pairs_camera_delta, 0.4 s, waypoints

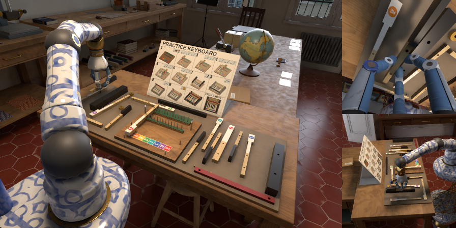R -345 -142 1087, -6 84 55, 89 29 -34, 16, tips 0 -13 148, 15 9 147, -15 9 147. Base. Camera 585, 5 -83 -55

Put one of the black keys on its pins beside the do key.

position x=+49 y=-3 z=-38 rotation rx=+2.0 ry=-27.2 rz=-17.8 grip=-16 thumb thumb_x=+0 thumb_y=+16 thumb_z=-8 index index_x=-6 index_y=-12 index_z=-5 middle middle_x=+4 middle_y=-11 middle_z=-4 | base forward=+0 left=+0 turn_left=+0.0
